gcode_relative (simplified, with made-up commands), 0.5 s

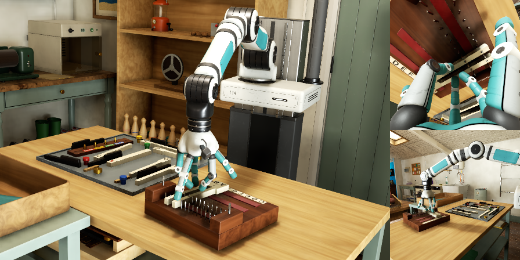R 763 112 890, -2 1 -100, -28 -96 0, 18, tips 0 -18 146, 103 -33 137, 10 14 146, -10 14 146, -106 -34 135. Base. Camera 1815 628 1358, -86 -43 -26, -46 89 5

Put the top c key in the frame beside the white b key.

G91 G1 X-20.9 Y-31.3 Z30.2 A0.6 B-0.6 C15.4 S30.5
M100 (thumb) 0.0 -5.6 0.9
M100 (index) 5.9 -1.5 -4.2
M100 (middle) 3.7 4.3 0.8
M100 (ring) -3.6 4.6 0.8
M100 (little) -4.9 -1.4 -4.6
